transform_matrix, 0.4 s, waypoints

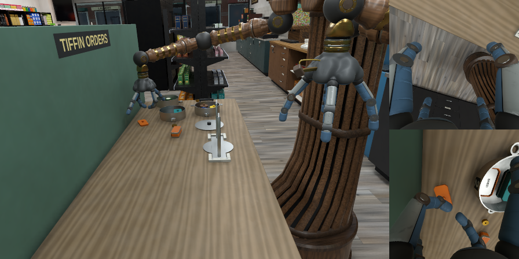R 821 -382 89, -2 1 -100, -68 73 2, 18, tips 0 -19 163, 145 0 157, 0 19 163, -145 0 158. L 378 538 278, 0 0 -100, 79 -61 0, 195, tips 0 110 179, 110 0 179, 0 -110 179, -110 0 179. Base. Camera 863 1109 537, -19 -91 -38, -97 23 -5
right matrix: -0.731 -0.682 -0.016 0.821 -0.682 0.731 0.012 -0.382 0.003 0.019 -1.000 0.089; gripper: 0.018; thumb: 0.000 -0.019 0.163; index: 0.145 0.000 0.157; middle: 0.000 0.019 0.163; ring: -0.145 0.000 0.158
left matrix: 0.607 0.794 -0.002 0.378 0.794 -0.607 -0.001 0.538 -0.002 -0.001 -1.000 0.278; gripper: 0.195; thumb: 0.000 0.110 0.179; index: 0.110 0.000 0.179; middle: 0.000 -0.110 0.179; ring: -0.110 0.000 0.179
base: 0.000 0.000 0.000

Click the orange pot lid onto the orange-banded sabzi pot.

right matrix: -0.645 -0.764 0.002 0.857 -0.764 0.645 0.005 -0.376 -0.005 0.001 -1.000 0.083; gripper: 0.017; index: 0.146 0.000 0.157; middle: 0.000 0.018 0.163
left matrix: 0.619 0.785 -0.005 0.377 0.785 -0.619 -0.002 0.539 -0.005 -0.003 -1.000 0.278
